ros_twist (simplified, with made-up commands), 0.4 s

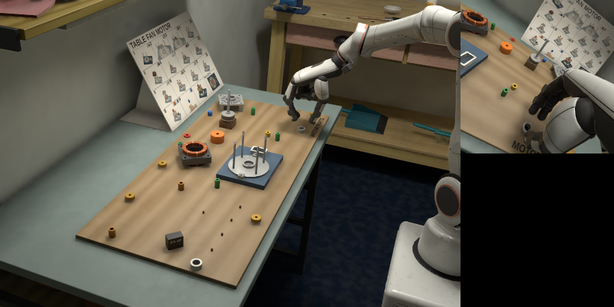R 531 -335 69, 1 5 -100, 100 -2 1, 32, tips 21 40 177, 34 93 178, 9 93 178, -14 57 94, -31 56 85. Base. Camera 213 1103 766, 31 -81 -50, -92 -38 4

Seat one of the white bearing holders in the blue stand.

twist: {linear: {x: 0.004, y: -0.001, z: -0.029}, angular: {x: -0.02, y: -0.01, z: 0.00}}
gripper: {position: 0.032}
thumb: {thumb_x: 0.000, thumb_y: 0.000, thumb_z: 0.000}
index: {index_x: 0.000, index_y: 0.000, index_z: 0.000}
middle: {middle_x: 0.000, middle_y: 0.000, middle_z: 0.000}
ring: {ring_x: 0.000, ring_y: 0.000, ring_z: 0.000}
little: {little_x: 0.000, little_y: 0.000, little_z: 0.000}
cmd_vel: {linear: {x: 0.000, y: 0.000}, angular: {z: 0.000}}
